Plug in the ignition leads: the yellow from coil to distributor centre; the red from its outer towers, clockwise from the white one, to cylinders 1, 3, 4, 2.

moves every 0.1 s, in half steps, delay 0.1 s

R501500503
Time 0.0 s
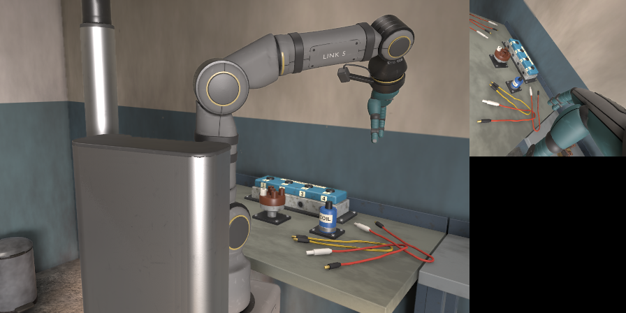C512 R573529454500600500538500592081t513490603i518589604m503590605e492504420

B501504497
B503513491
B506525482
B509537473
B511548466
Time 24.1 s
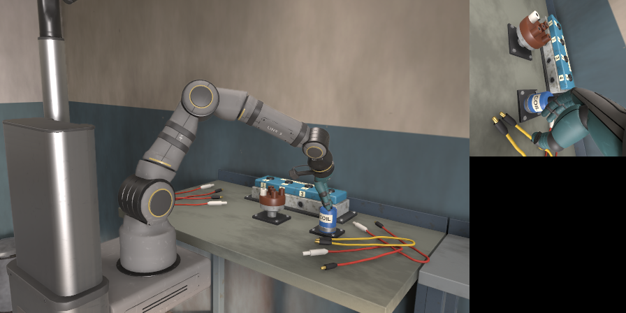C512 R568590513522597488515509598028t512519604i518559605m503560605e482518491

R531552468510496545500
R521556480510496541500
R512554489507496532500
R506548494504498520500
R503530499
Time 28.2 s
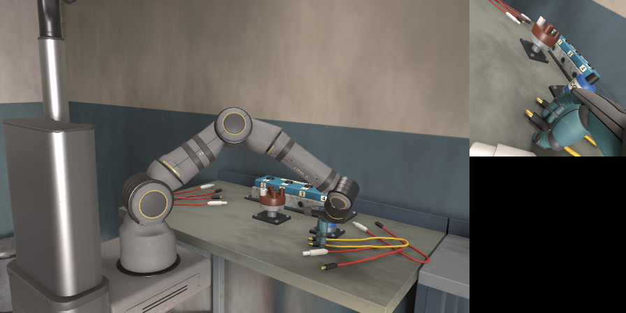C512 R560614507489599505513496599024t511521605i518558605m503558605e498530488

Rt502503500i500498500m500497500
Rt502506500i500496500m500495500
Ri500496500m500495500
R499504502t501506500i500496500m500495500
Rt501506500i500495500m500495500
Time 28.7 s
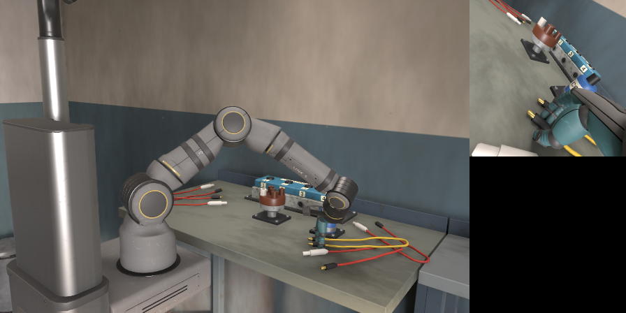C512 R560614507489599505513497599017t512524605i518554605m503553605e497530488

Rt501506500m500495500
Rt501507499i500495500m500495500
Rt500502499i500495500m500500499
Rt501507498i500498499m500498499
Rt501514495i499494497m500496498
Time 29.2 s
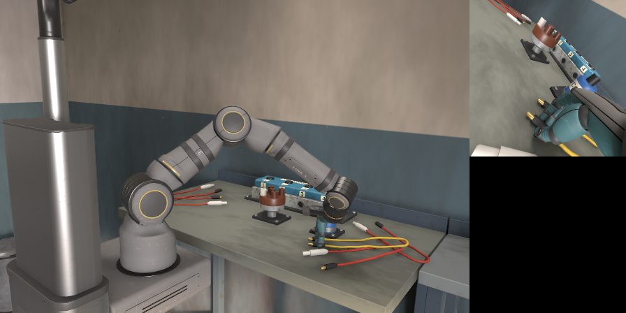C512 R560614507489599505513496599010t512527605i518550606m503550605e497530488

Rt502520493i499491496m500494498
Rt502520493i499489496m500493498
hold
hold
hold
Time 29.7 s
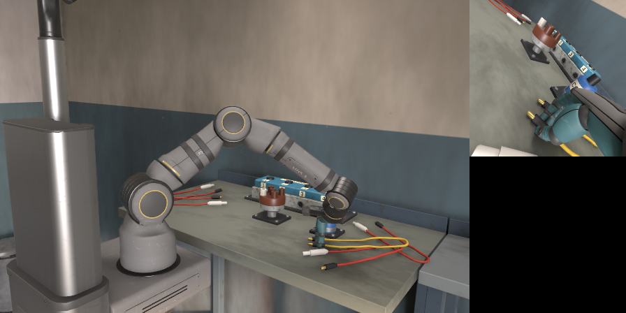C512 R560614508489599505513496599008t512529605i517549605m503549605e497530488

hold
Re504496482
Re505490464
Re507488452
Re507490446
Re507492446
